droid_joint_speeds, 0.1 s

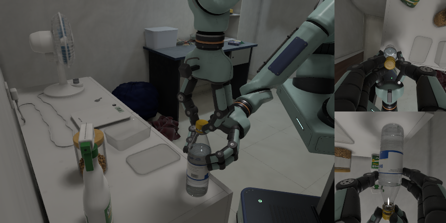R joints -80 78 -37 101 7 -53 -44, 517 427 124, 54 77 -34, -82 58 0, 52, tips 0 -38 176, 15 37 177, -15 36 177. L joints -6 16 -26 101 -33 68 119, 519 429 223, 0 0 -100, 86 -51 0, 18, tips 0 23 176, 15 -20 178, -15 -15 177. Torso joints 517. Camera 511 961 510, 16 -88 -45, -98 -18 1

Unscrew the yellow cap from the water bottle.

[0.01, 0.01, 0.00, -0.01, -0.01, 0.01, 0.00, 0.75, 0.000, 0.000, 0.000, 0.000, 0.000, 0.000, 0.000, 0.000, 0.000, -0.21, 0.03, -0.26, -0.03, 0.09, 0.03, 1.47, 0.98, 0.000, 0.000, 0.000, 0.000, 0.000, 0.000, 0.000, 0.000, 0.000, 0.000]
